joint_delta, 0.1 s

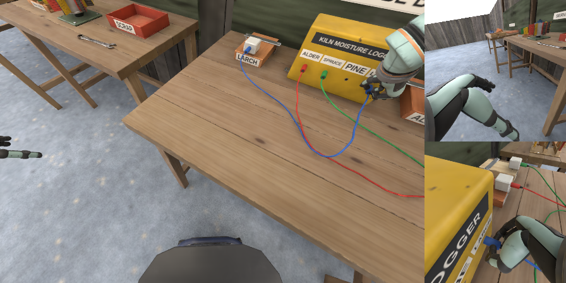R joints 124 91 -111 98 -134 97 -35, 597 -479 55, 62 -5 -78, -54 -75 -37, 2, tips 14 29 90, 15 50 92, 6 37 53. L joints -65 86 74 144 62 -75 157, 426 431 51, 54 -21 -81, -39 -92 -3, 81, tips 13 10 103, 18 -89 104, 3 -89 105. Torso joints 100. Base. Camera 245 -2 358, 52 -3 -85, -3 -100 1

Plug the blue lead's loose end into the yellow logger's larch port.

R503505500510497505501498t506527480i507473477m500500500 L500498501501500500499500 B500500500
